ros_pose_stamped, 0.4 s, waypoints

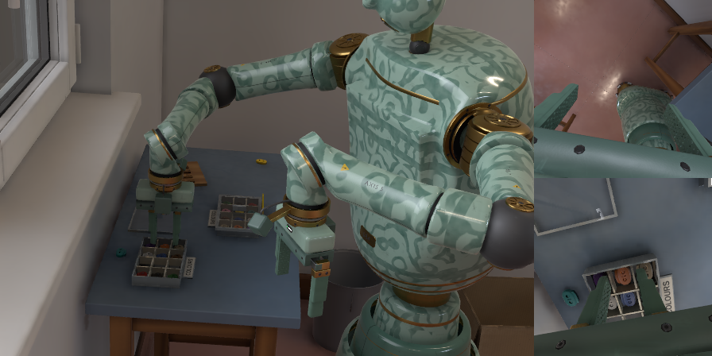R 525 -185 33, -1 0 -100, -92 40 1, 34. L 455 280 190, -1 0 -100, 0 -100 0, 110. Base. Camera 963 1216 868, -39 -82 -42, -92 39 7
right_pose: {position: {x: 0.5247, y: -0.1853, z: 0.0335}, orientation: {x: 0.547, y: -0.837, z: -0.003, w: 0.001}}
right_gripper: {position: 0.0339}
left_pose: {position: {x: 0.4551, y: 0.2797, z: 0.1900}, orientation: {x: 1.000, y: -0.001, z: -0.003, w: 0.002}}
left_gripper: {position: 0.1100}
base: {forward: 0.0000, left: 0.0000, turn_left: 0.000}

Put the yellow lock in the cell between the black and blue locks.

right_pose: {position: {x: 0.5221, y: -0.1885, z: 0.0410}, orientation: {x: 0.521, y: -0.854, z: -0.004, w: -0.003}}
left_pose: {position: {x: 0.4550, y: 0.2796, z: 0.1900}, orientation: {x: 1.000, y: -0.001, z: -0.003, w: 0.002}}
base: {forward: 0.0001, left: 0.0000, turn_left: 0.000}
